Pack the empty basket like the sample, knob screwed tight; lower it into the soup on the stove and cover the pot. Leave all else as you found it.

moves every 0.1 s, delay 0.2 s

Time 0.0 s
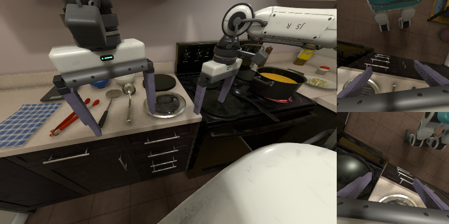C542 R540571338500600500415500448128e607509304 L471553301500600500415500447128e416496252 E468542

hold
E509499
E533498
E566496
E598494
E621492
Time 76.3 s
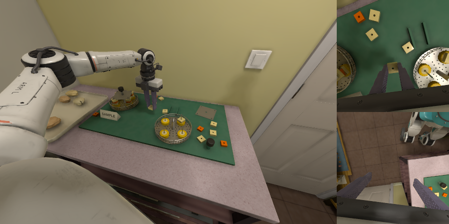C539 R605544259500600500415500553128e610496187 L478594375500600501587501450029e417524329 E532539

L522483452499511500500e499489497
L522484452498511500500
L522484452498511500500
L520486455499511500500
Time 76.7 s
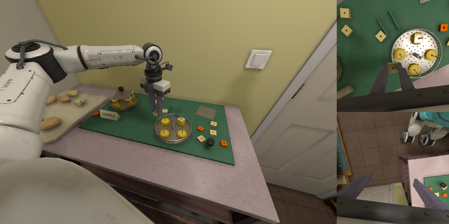C539 R604544259500600500415500553128e610496187 L487587354500600501576501436029e416520328 E532539

L515496467499508500500
L509506480499504500500
L504507492499502500500
hold
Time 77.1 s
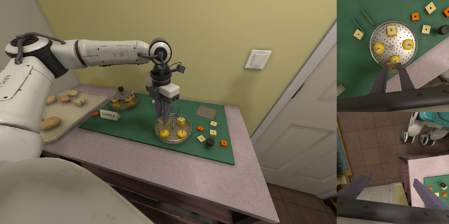C539 R604544259500600500415500553128e610496187 L493585339500600500568500427029e419518328 E532539

hold
hold
L501505500
L501510499
L501513499
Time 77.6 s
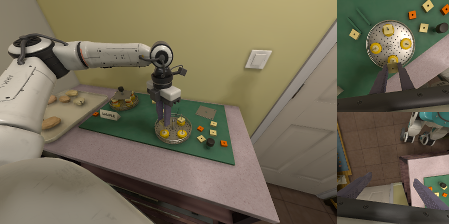C539 R604544259500600500415500553128e610496187 L494585338500600500568500426029e419519328 E532539

L500514500
L499519500
L500526500e501507502
L500533499e501507502
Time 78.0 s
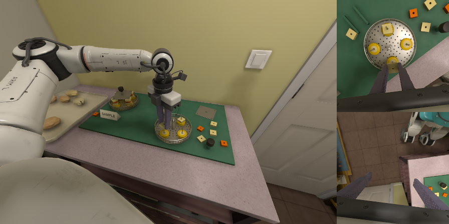C539 R604544259500600500415500553128e610496187 L494590338500600500568500426029e419521329 E532539

L500533499
L500526499
L500518499
L500509499
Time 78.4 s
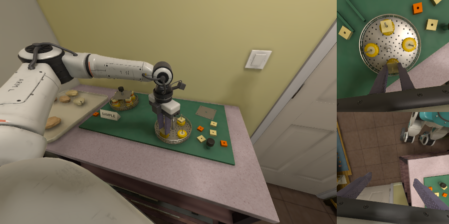C539 R605544259500600500415500553128e611496187 L494601338500600501568501427029e420523330 E532539

L500504499
L500503499
hold
hold
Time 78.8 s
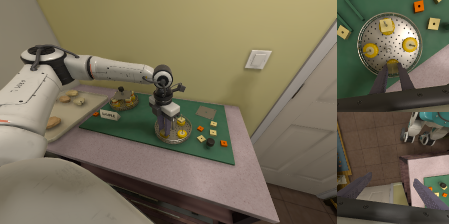C539 R605544259500600500415500553128e610496187 L494601338500600501568501427029e420523330 E532539

hold
L500502499499500500510
L500502499499500500509
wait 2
L500499500
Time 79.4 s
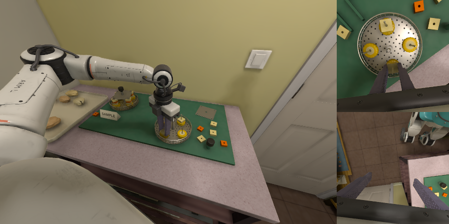C539 R604544259500600500415500553128e610496187 L494601338500600500568500427039e420523330 E532539

L500491500
L501481500
L504468500500502500500
L509459501500505500500
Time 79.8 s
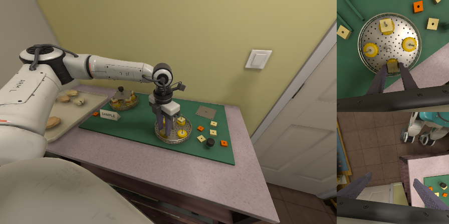C539 R604544259500600500415500553128e610496187 L494597338500600500568500427038e420522329 E532539

L520468502500510500500
L530485502500515500500
L536498502500517500500
L537505503500517500500e536496505
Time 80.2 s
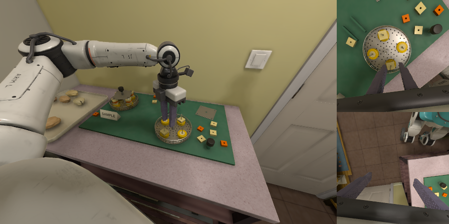C539 R604544259500600500415500553128e610496187 L502584338500600500556500417038e427517330 E532539

L536508503500517500500e536499504
L536508503500518500500
L536509502501518499500
L536508502501517499500
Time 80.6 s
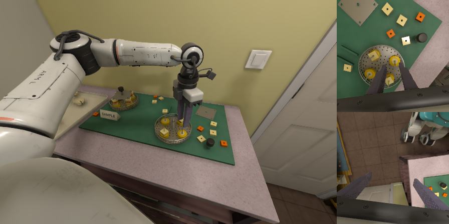C539 R604544259500600500415500553128e610496187 L518587339499600499532500405038e444517332 E532539

L536508503500517499500
L536508503500518499500
L536508503501518500500
L536508502501517500500
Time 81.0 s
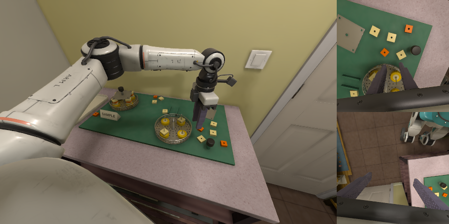C539 R604544259500600500415500553128e610496187 L532591340500600499509499400038e456520332 E532539

L536509502500517499500
L533511503500516499500
L523514503501512499500
L512516501501506499500
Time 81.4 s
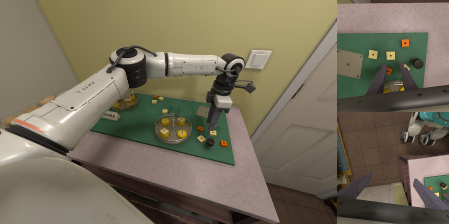C539 R604544259500600500415500553128e610496187 L550595341499600499480499402038e477525326 E532539

L504511501
hold
L500500500500500500500
hold
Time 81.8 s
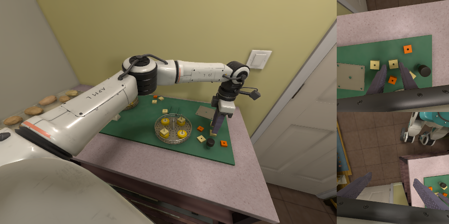C539 R604544259500600500415500553128e610496187 L553600341500600500474500403038e480528325 E532539

hold
L500500500500500500504
hold
L500501500
L500507498
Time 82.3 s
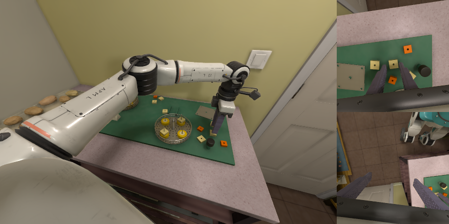C539 R604544259500600500415500553128e610496187 L553600341500600500474500403042e480528325 E532539

L500514497501501500500
L500518499
L500516500
L501509500
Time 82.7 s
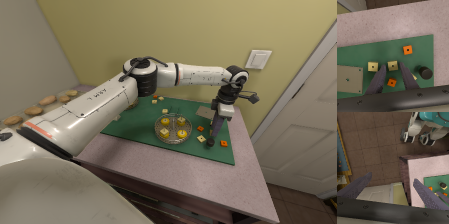C539 R604544259500600500415500553128e610496187 L553605341500600501473501404042e480530325 E532539

hold
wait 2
L500500500500500500484
hold
hold
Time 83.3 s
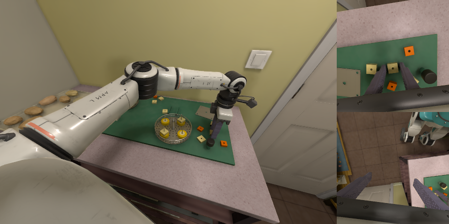C539 R604544259500600500415500553128e610496187 L553607341500600501473501404042e480532325 E532539

hold
hold
hold
L499495500500500500496
L499487500
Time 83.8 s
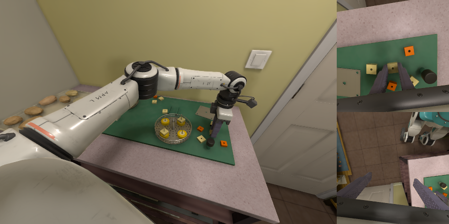C539 R604544259500600500415500553128e610496187 L553607341500600501473501404029e480532325 E532539

L493476499500503500500
L482467498500508500500
L471467497499512500500
L463477496499515500500
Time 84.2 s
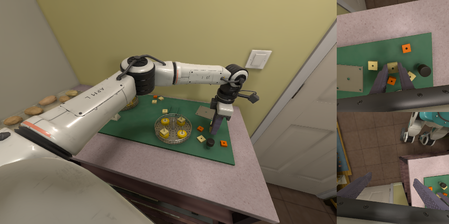C539 R604544259500600500415500553128e610496187 L549597340500600501468501405029e475526327 E532539

L459486496499517501500
L457490496499517501500e457490507
L457490496499517501500e458492505
L457490495499518501500
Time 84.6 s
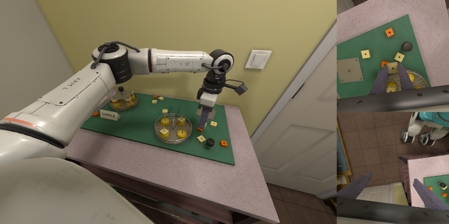C539 R605544259500600500415500553128e610496187 L532589339501600501446501416029e457521332 E532539

L463492496500516501500
L473494498500511501500
L484496499499506501500
L493499499499503501500
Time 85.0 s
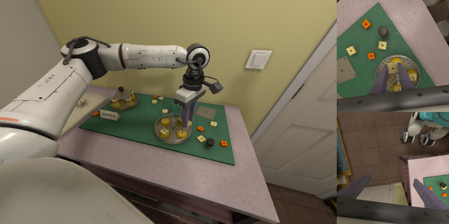C539 R605544259500600500415500553128e611496187 L516586337501600501428501431029e441520333 E532539

hold
hold
L501505500
L501510500
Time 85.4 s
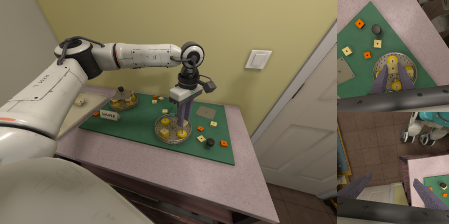C539 R604544259500600500415500553128e610496187 L514585337500600500426500433029e440520333 E532539

L501513500
L501514500
L500519500
L500527500
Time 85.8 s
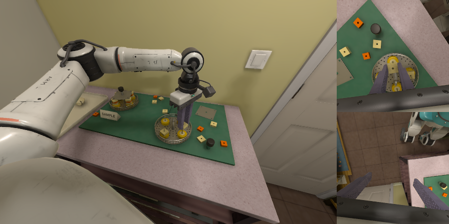C539 R604544259500600500415500553128e611496187 L515590337500600500426500432029e440522333 E532539

L500533500
L500533500
L500526500
L500517500
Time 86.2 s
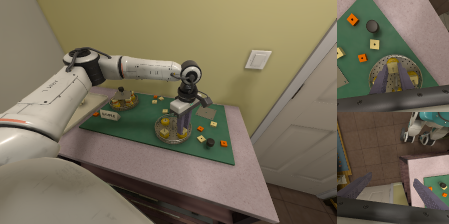C539 R605544259500600500415500553128e611496187 L515601337500600500426500432029e440527334 E532539

L500510500
L500504500
L500503500
hold
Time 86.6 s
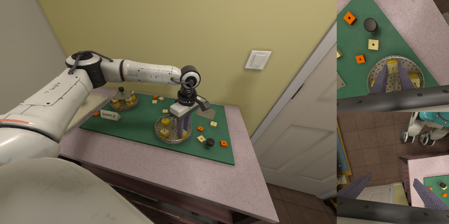C539 R605544259500600500415500553128e611497187 L515601337500600500426500432029e440527334 E532539

hold
L501503500500500500510
L501503500500500500509
hold
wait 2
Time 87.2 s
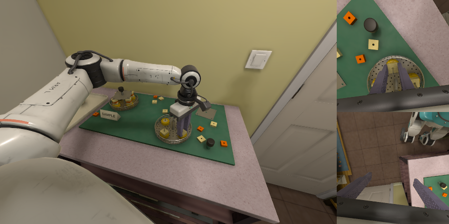C539 R605544259500600500415500553128e611496187 L515601337500600500426500432029e441527334 E532539

hold
L500495500e499494499
L500487500
L498474504500498500500
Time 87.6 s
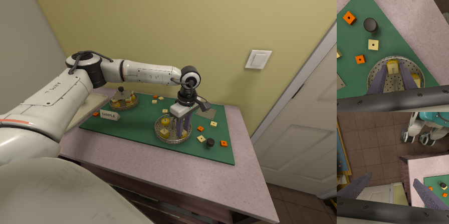C539 R604544259500600500415500553128e611496187 L515602337500600500426500432038e440527334 E532539

L495463511500495500500
L490465520500490500500
L486477528500486500500
L484488534500483500500
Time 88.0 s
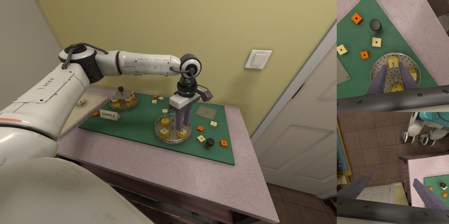C539 R604544259500600500415500553128e610496187 L513589340500600500430500428038e438521333 E532539

L483495536500482500500
L482498536500482500500
L483498536500482500500
L483498536501482500500
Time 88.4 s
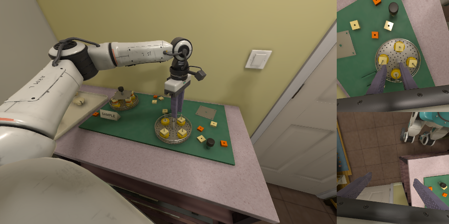C539 R604544259500600500415500553128e610496187 L506584355500600499451500413038e435521333 E532539

L483498536501482501500e503498500
L483500536501482501500e505498500
L484503536501483500500
L486516531500485500500
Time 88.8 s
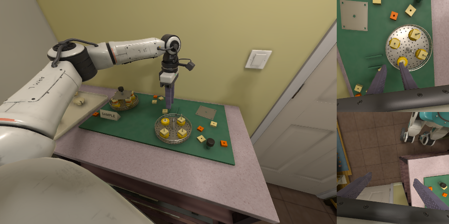C539 R604544259500600500415500553128e610496187 L499583372500600499477499403038e436521333 E532539

L489533522500489500500
L494538512501494500500
L498530505
L500518501
